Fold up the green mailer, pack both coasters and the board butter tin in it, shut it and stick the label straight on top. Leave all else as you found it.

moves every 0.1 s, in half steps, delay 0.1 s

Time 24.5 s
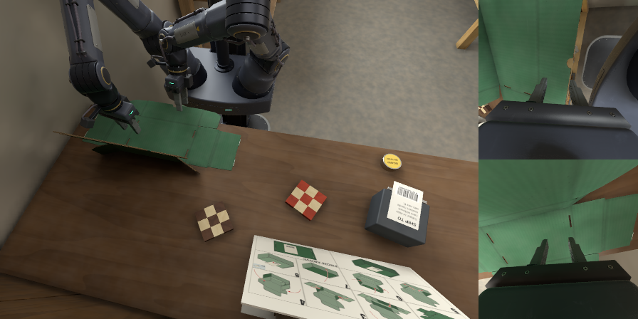C563 R407666359499600501403499525040e394566423 L442673392493594466519535592044e503577377

R522546494498488499500e492514466
R507514499e492506488
hold
hold
R502498501
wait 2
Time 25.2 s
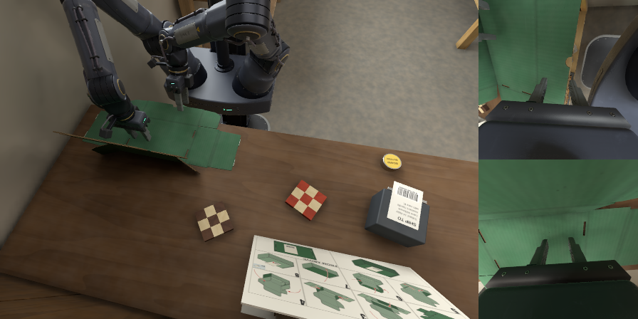C563 R410673358499600501402499520040e393568419 L442673392493594466519534592044e503577377

hold
hold
R499496502
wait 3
R505516504498500499500 L502524501e486514487
R508532508499502497500 L503544497498502499500e475522483
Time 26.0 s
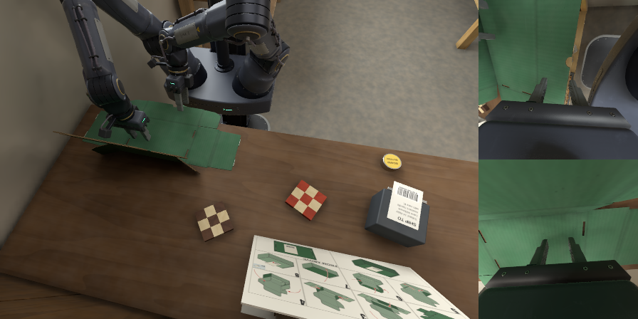C563 R410675358500600500402500520040e393568418 L442676392493594466519534592044e502578376

R506532507 L503534493
R503518503 L501510492
R503510503 L499500491
L499498491
L500488494502500501500
